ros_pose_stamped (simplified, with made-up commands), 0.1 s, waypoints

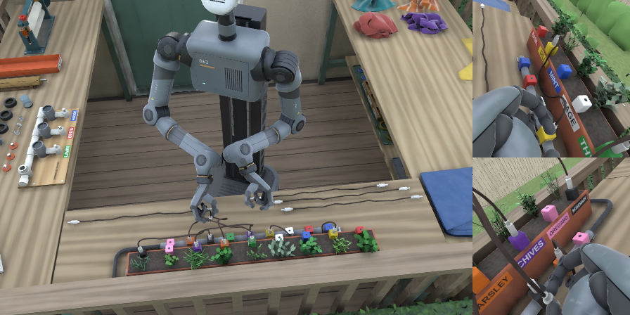R 569 102 71, 42 70 -58, 76 -62 -20, 0, tips 16 36 107, 25 57 110, 6 45 63, -14 43 57. L 504 258 122, 85 4 -53, 23 -92 31, 8, tips 17 -29 107, 25 -63 109, 6 -44 75, -13 -40 66. Base. Camera 1218 467 1412, -56 -22 -80, -33 94 -3
right_pose: {position: {x: 0.5693, y: 0.1022, z: 0.0712}, orientation: {x: -0.821, y: -0.341, z: -0.367, w: 0.273}}
right_gripper: {position: 0.0000}
right_thumb: {thumb_x: 0.0156, thumb_y: 0.0357, thumb_z: 0.1072}
right_index: {index_x: 0.0249, index_y: 0.0575, index_z: 0.1101}
right_middle: {middle_x: 0.0056, middle_y: 0.0451, middle_z: 0.0633}
right_ring: {ring_x: -0.0136, ring_y: 0.0430, ring_z: 0.0565}
left_pose: {position: {x: 0.5041, y: 0.2581, z: 0.1219}, orientation: {x: 0.855, y: 0.180, z: 0.480, w: 0.079}}
left_gripper: {position: 0.0077}
left_thumb: {thumb_x: 0.0174, thumb_y: -0.0293, thumb_z: 0.1074}
left_index: {index_x: 0.0254, index_y: -0.0633, index_z: 0.1088}
left_middle: {middle_x: 0.0056, middle_y: -0.0437, middle_z: 0.0749}
left_ring: {ring_x: -0.0131, ring_y: -0.0400, ring_z: 0.0664}
base: {forward: 0.0000, left: 0.0000, turn_left: 0.000}

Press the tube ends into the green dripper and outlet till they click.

right_pose: {position: {x: 0.5566, y: 0.1248, z: 0.0706}, orientation: {x: -0.821, y: -0.341, z: -0.367, w: 0.273}}
right_thumb: {thumb_x: 0.0180, thumb_y: 0.0439, thumb_z: 0.1041}
right_index: {index_x: 0.0239, index_y: 0.0478, index_z: 0.1046}
right_middle: {middle_x: 0.0056, middle_y: 0.0451, middle_z: 0.0632}
right_ring: {ring_x: -0.0135, ring_y: 0.0430, ring_z: 0.0562}
left_pose: {position: {x: 0.4661, y: 0.2797, z: 0.1156}, orientation: {x: 0.856, y: 0.181, z: 0.478, w: 0.078}}
left_gripper: {position: 0.0075}
left_thumb: {thumb_x: 0.0174, thumb_y: -0.0292, thumb_z: 0.1075}
left_index: {index_x: 0.0256, index_y: -0.0633, index_z: 0.1088}
left_middle: {middle_x: 0.0056, middle_y: -0.0439, middle_z: 0.0748}
left_ring: {ring_x: -0.0134, ring_y: -0.0408, ring_z: 0.0653}
base: {forward: 0.0004, left: 0.0000, turn_left: 0.000}
